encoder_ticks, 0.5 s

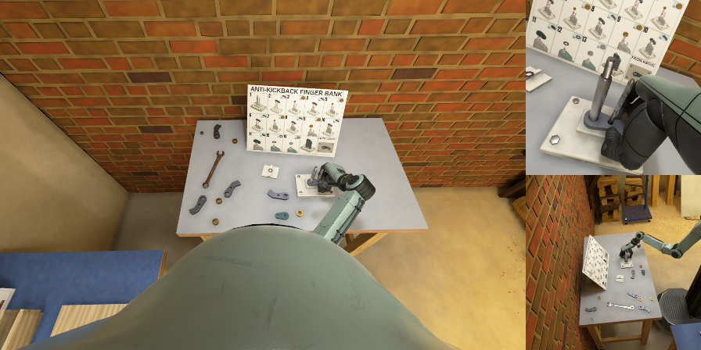R joints 37 14 83 34 -72 -29, 601 -212 869, 6 30 -95, 99 -9 3, 7, tips 22 37 129, 24 72 131, 8 54 76, -13 52 67. Torso joints 743. Base. Camera 99 3 1709, 53 3 -85, 5 -100 0
2467,2209,2993,2435,1231,1716,7,22,37,129,24,72,131,8,54,76,-13,52,67,743,0,0,2048

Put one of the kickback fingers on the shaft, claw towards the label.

2467,2208,3000,2433,1226,1721,10,22,35,129,24,73,131,8,54,76,-13,52,67,743,0,0,2048
